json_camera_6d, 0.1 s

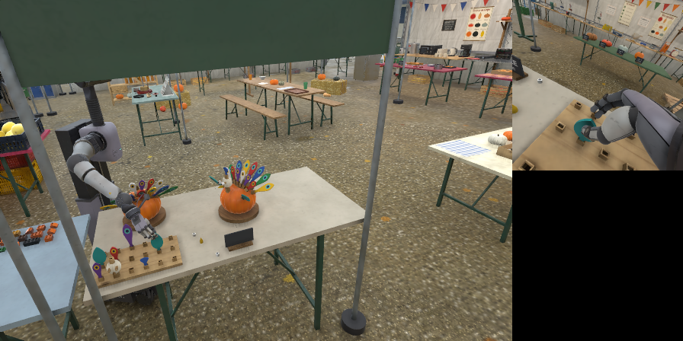R -456 284 1330, 51 69 52, 34 39 -85, 25, tips 13 21 105, 20 59 105, 5 58 106, -9 34 56. Base. Camera 936, -5 -90 -43
{"arm": {"position": [-0.456, 0.284, 1.330], "rotation": [0.788, -0.614, 0.037, 0.344, 0.391, -0.853], "gripper": 0.025, "thumb": [0.013, 0.021, 0.105], "index": [0.020, 0.059, 0.105], "middle": [0.005, 0.058, 0.106], "ring": [-0.009, 0.034, 0.056]}, "base": [0.000, 0.000, 0.000]}

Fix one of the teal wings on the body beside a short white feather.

{"arm": {"position": [-0.455, 0.306, 1.339], "rotation": [0.789, -0.614, 0.034, 0.343, 0.392, -0.854], "gripper": 0.016, "thumb": [0.013, 0.026, 0.105], "index": [0.020, 0.055, 0.105], "middle": [0.005, 0.052, 0.106], "ring": [-0.009, 0.034, 0.055]}, "base": [0.000, 0.000, 0.000]}
